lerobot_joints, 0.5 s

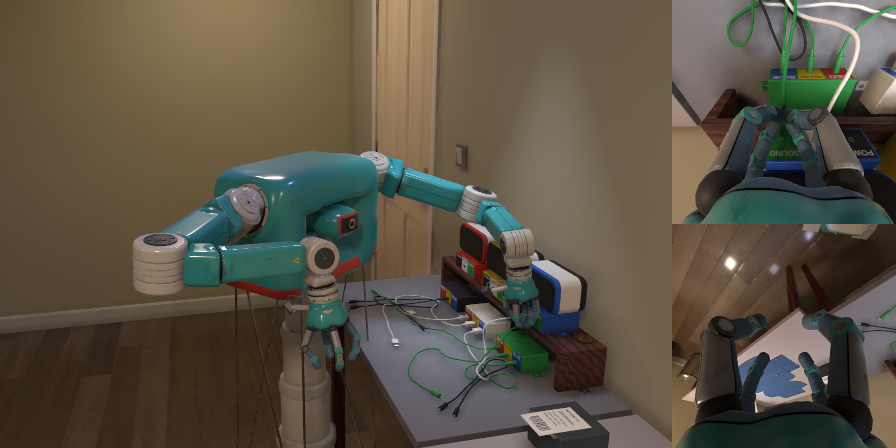R joints 43 84 -45 135 78 -81 11, 348 -332 215, 16 2 -99, 62 78 12, 55, tips 0 -34 123, 34 0 123, 0 34 123, -34 0 123. L joints 64 40 -64 82 67 -88 56, 530 221 131, 8 10 -99, -99 -6 -9, 4, tips 0 6 120, 7 0 121, 0 -12 122, -12 0 122. Torso joints 507. Base. Camera 1029 -1261 816, -56 78 -27, 81 58 -1
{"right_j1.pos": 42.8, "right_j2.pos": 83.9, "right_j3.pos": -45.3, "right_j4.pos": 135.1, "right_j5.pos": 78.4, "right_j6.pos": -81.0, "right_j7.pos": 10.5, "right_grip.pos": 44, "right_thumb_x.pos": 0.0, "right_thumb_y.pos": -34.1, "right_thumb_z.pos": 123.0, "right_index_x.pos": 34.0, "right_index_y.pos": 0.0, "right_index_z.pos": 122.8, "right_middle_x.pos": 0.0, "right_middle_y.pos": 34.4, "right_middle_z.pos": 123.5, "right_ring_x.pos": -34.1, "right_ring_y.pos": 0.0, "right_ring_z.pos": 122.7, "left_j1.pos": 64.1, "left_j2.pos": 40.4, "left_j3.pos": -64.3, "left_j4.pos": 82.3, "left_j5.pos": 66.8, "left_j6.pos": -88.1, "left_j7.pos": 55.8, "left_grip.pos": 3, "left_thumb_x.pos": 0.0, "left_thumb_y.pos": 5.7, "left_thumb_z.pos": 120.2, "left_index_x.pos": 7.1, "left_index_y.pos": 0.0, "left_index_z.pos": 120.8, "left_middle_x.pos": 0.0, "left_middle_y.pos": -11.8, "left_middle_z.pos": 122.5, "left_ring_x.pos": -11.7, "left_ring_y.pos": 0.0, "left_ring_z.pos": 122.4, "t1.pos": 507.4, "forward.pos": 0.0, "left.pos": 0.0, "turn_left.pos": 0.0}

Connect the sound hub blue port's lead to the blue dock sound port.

{"right_j1.pos": 42.8, "right_j2.pos": 83.9, "right_j3.pos": -45.3, "right_j4.pos": 135.1, "right_j5.pos": 78.4, "right_j6.pos": -81.0, "right_j7.pos": 10.6, "right_grip.pos": 44, "right_thumb_x.pos": 0.0, "right_thumb_y.pos": -35.0, "right_thumb_z.pos": 122.9, "right_index_x.pos": 33.7, "right_index_y.pos": 0.0, "right_index_z.pos": 122.7, "right_middle_x.pos": 0.0, "right_middle_y.pos": 34.7, "right_middle_z.pos": 123.4, "right_ring_x.pos": -34.4, "right_ring_y.pos": 0.0, "right_ring_z.pos": 122.7, "left_j1.pos": 64.5, "left_j2.pos": 40.8, "left_j3.pos": -64.4, "left_j4.pos": 81.1, "left_j5.pos": 66.2, "left_j6.pos": -87.9, "left_j7.pos": 54.6, "left_grip.pos": 0, "left_thumb_x.pos": 0.0, "left_thumb_y.pos": -15.7, "left_thumb_z.pos": 102.5, "left_index_x.pos": -24.4, "left_index_y.pos": 0.0, "left_index_z.pos": 91.4, "left_middle_x.pos": 0.0, "left_middle_y.pos": 24.2, "left_middle_z.pos": 90.8, "left_ring_x.pos": 24.3, "left_ring_y.pos": 0.0, "left_ring_z.pos": 91.0, "t1.pos": 507.4, "forward.pos": 0.0, "left.pos": 0.0, "turn_left.pos": 0.0}
